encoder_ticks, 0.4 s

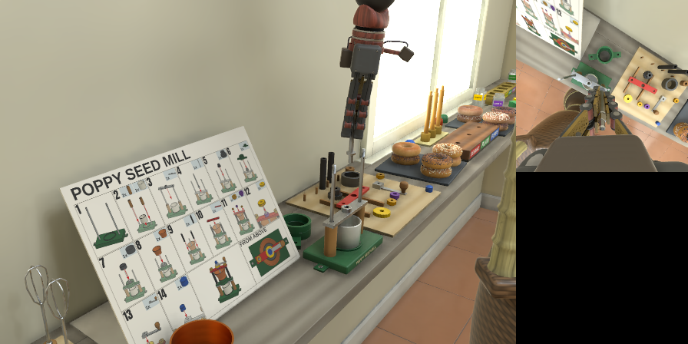R joints -53 -6 25 105 3 50 -34, 311 391 270, 2 9 -100, 100 -7 2, 7. Torso joints 245. Base. Camera -708 540 564, 93 5 -36, 5 -100 -1
1444,1978,2334,3248,2079,2620,1657,7,245,0,0,2048

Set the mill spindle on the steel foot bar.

1386,1976,2378,3294,2085,2533,1712,0,245,0,0,2048
